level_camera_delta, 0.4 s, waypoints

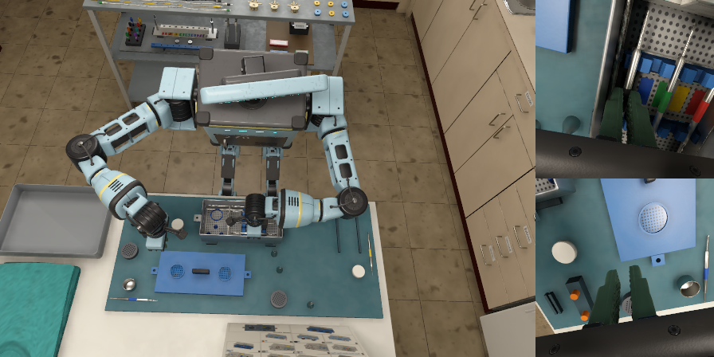R -278 1193 406, 0 100 -1, -2 -1 -100, 12. L 19 1301 485, -1 100 -4, 2 4 100, 6. Base. Camera 1358, 5 88 48, 100 -5 0

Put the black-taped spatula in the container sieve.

R500500500500499499500 L499514500500500500494 B499500500
